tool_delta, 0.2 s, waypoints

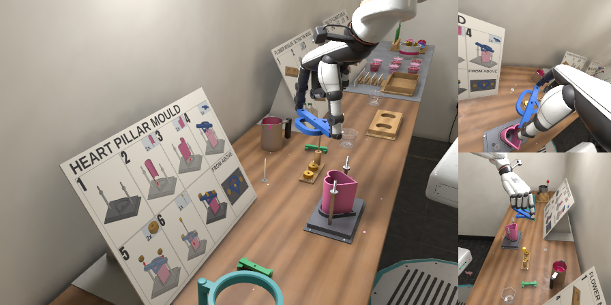R 190 335 822, -2 100 0, -34 -1 94, 93, tips 21 -11 176, 21 144 177, 9 63 89, -15 61 79, -31 60 72. Base. Camera 560, 0 46 89, 100 0 0

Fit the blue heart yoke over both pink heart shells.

R481457520500498553485t501536504i501464504m500500500r500500500l501500500 B500500500
